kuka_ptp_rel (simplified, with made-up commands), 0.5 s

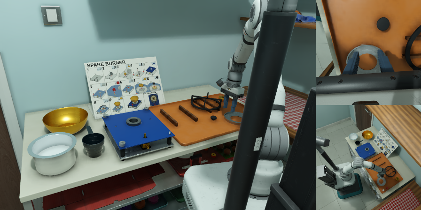R joints 17 26 111 0 44 54, 525 -142 82, -1 1 -100, 95 32 0, 40. Torso joints 435. Base. Camera -451 436 585, 89 -18 -42, -19 -98 3

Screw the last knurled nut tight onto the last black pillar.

PTP_REL {A1 12.31, A2 6.29, A3 -9.17, A4 -0.09, A5 2.78, A6 -21.84}
